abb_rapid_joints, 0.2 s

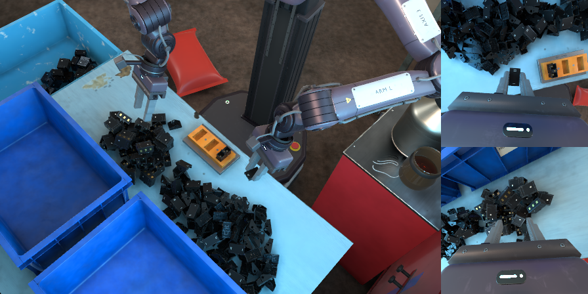R joints 93 28 -122 105 -50 -30 5, 501 -91 114, 43 4 -90, -34 -92 -20, 52. L joints 26 63 -45 112 -62 -30 -89, 454 252 104, 32 -14 -94, -40 -91 0, 22. Torso joints 770. Base. Camera 950 458 1043, -45 -29 -85, -61 79 6
T_ROB_R: MoveAbsJ [92.6,28.0,-121.9,105.5,-50.0,-29.5,5.2], vmax, fine, tool0;
T_ROB_R: g_MoveTo 51.8;
T_ROB_L: MoveAbsJ [26.5,63.2,-44.7,111.7,-61.8,-30.4,-88.8], vmax, fine, tool0;
T_ROB_L: g_MoveTo 22.0;
Set_torso [770.1];
Set_base [0.0,0.0,0.0];

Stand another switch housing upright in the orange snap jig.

T_ROB_R: MoveAbsJ [93.9,30.4,-126.7,108.0,-45.6,-38.2,-7.9], vmax, fine, tool0;
T_ROB_L: MoveAbsJ [26.6,63.3,-44.6,111.9,-62.1,-30.5,-88.6], vmax, fine, tool0;
T_ROB_L: g_MoveTo 0.4;
Set_torso [769.2];
